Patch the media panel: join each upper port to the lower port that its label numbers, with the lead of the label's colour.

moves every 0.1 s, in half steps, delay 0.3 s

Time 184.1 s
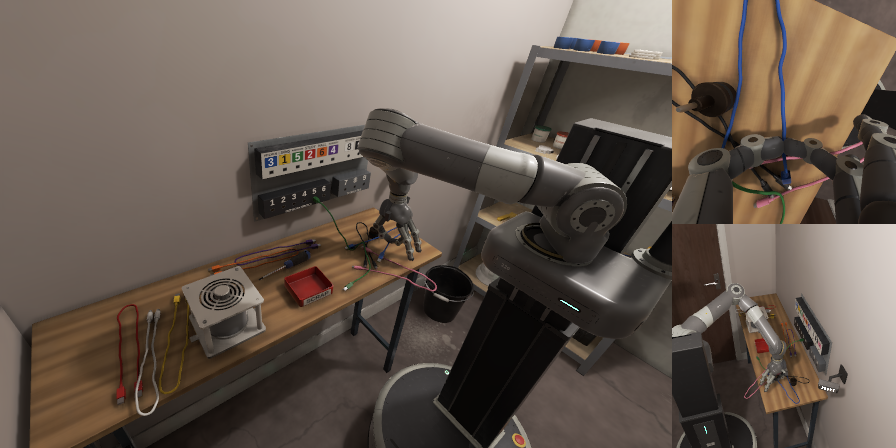C533 R564670492504600500582497443000t500488659i530598675m500507661r470598675e530549415

R530524511500470500500
R523532508500476500500
R509536503
R502532501
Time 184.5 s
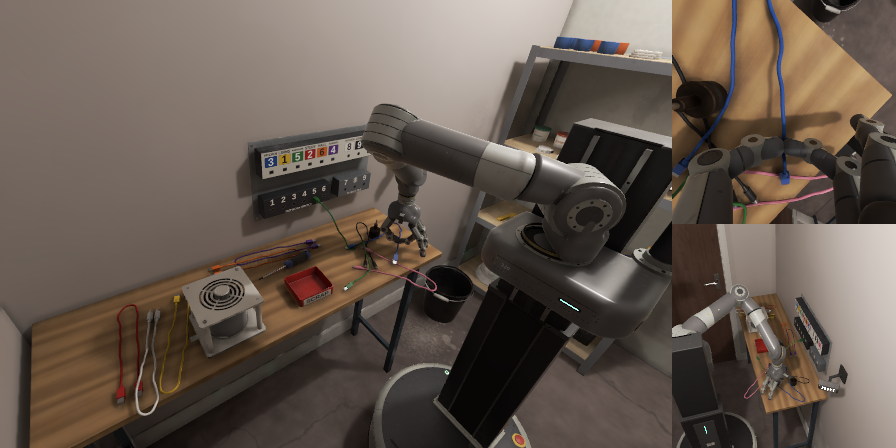C533 R573672496504600501595497468000t500488659i530595676m500507661r470595676e533548422

R500518500
R501512498501498503500
hold
hold
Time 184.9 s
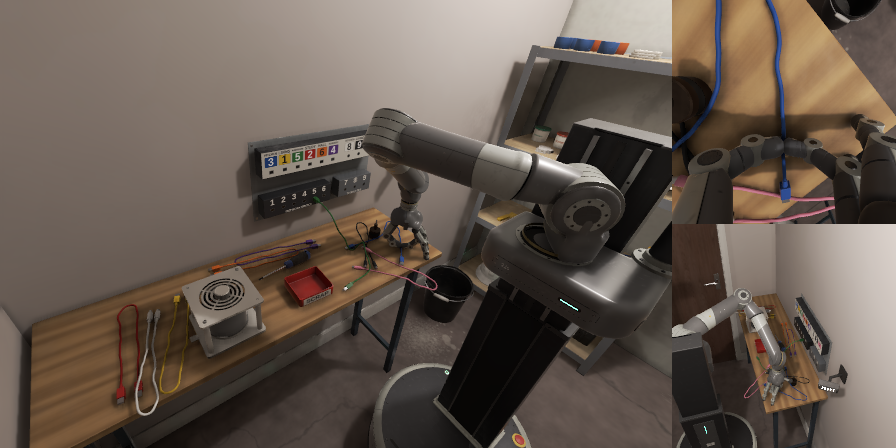C533 R575679497504600501598496478000t500488659i530596676m500507661r470596676e534552426

Ri500499500m500469475r500499501
Rt500513490i500506497m500479483r500506497
Rt500499496i500513493m500498494r500519489
Rt500491499i500524485m500511499r500519488
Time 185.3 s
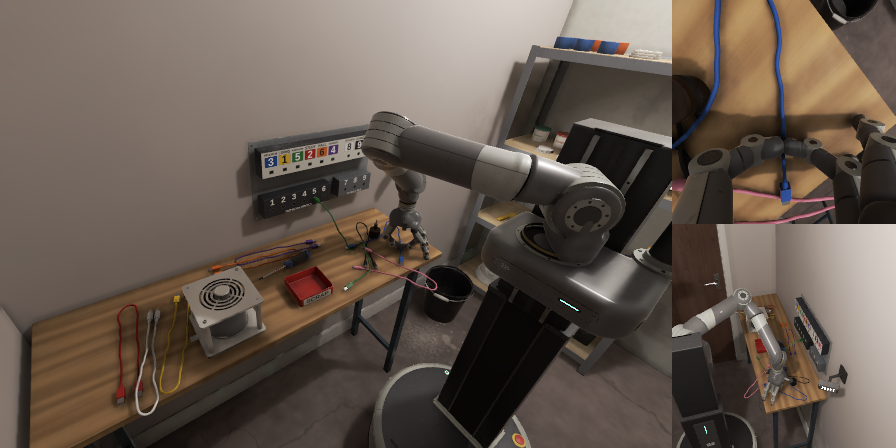C533 R575679497506600500598494479000t500488659i530596676m500507661r470596675e533553425

Rt500490499i500516490m500513499r500514491
Rt500489501i500517486m500514502r500513490
Rt500495501i500509492m500506501
Rr500507494
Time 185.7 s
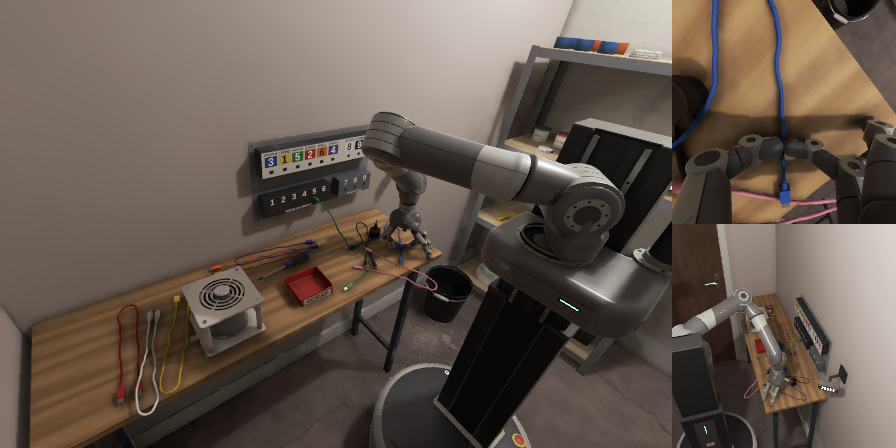C533 R576680497505600501598495479001t500486657i530609669m500509659r470611667e533553426

Rt500501500i500502498m500499500
Rt500501500
R500494500
R500474500
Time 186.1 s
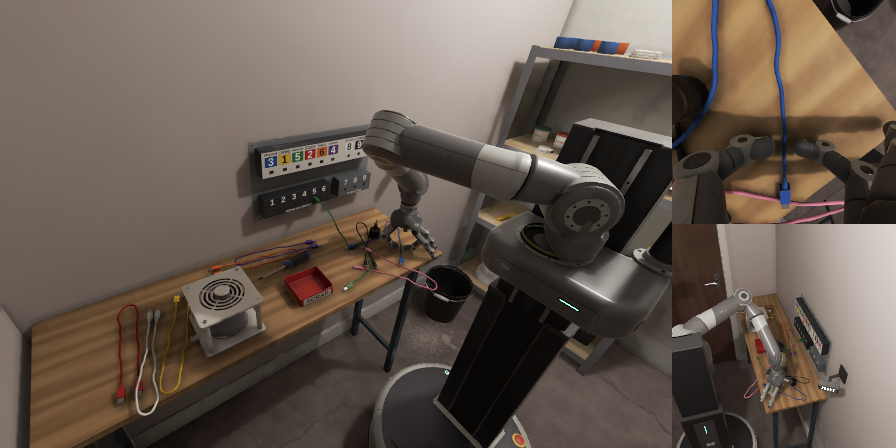C533 R575680497503600501598497479021t500477658i530624657m500521660r470623658e534553427

R500456500
R500450500
R500456500
R501476498
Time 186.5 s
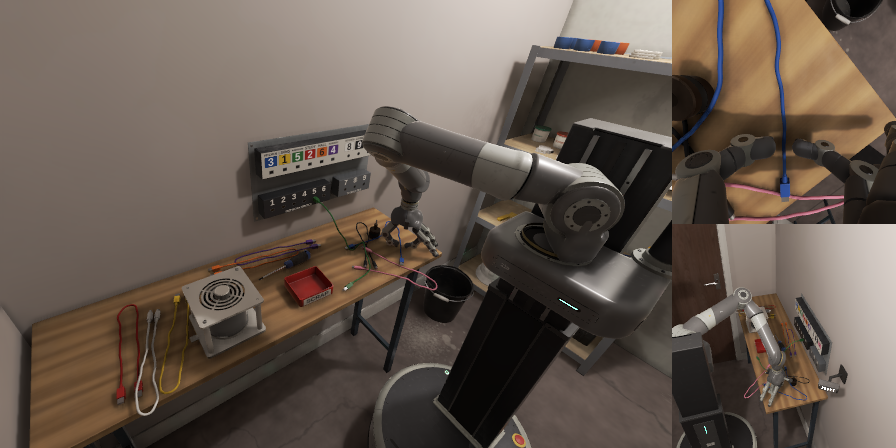C533 R575676497503600501598497479019t500478658i530624657m500520660r470624657e534551426

R500492500
hold
hold
R501474498498500499500t500498500m500501500
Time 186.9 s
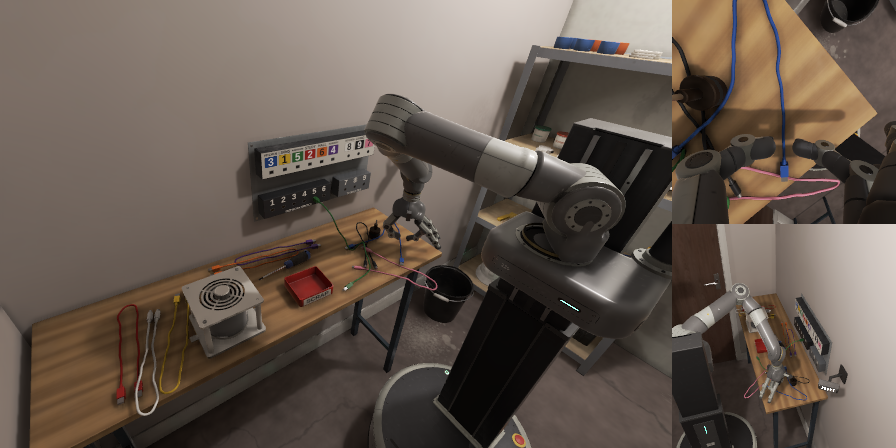C533 R575669497503600501598497479019t500478658i530624657m500520660r470624657e534544424

R500448494493498502500
R495446473475494506500
R494458453455490507500
R492472446446488508500
